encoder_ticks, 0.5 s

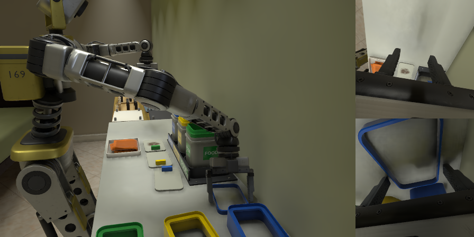R joints 76 31 -111 54 -103 75 -46, 524 -357 20, -8 -40 -91, 98 -21 0, 110. L joints 87 78 -80 102 91 -97 -69, 399 413 252, 0 0 -100, 100 -5 0, 58. Torso joints 454. Base. Camera 194 -959 457, 25 93 -27, 96 -26 0
2908,2397,782,2665,872,2902,1524,110,3035,2940,1136,3210,3081,949,1263,58,454,0,0,2048

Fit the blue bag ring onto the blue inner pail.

2905,2396,782,2663,872,2900,1524,87,3035,2940,1136,3210,3081,949,1263,58,454,0,0,2048
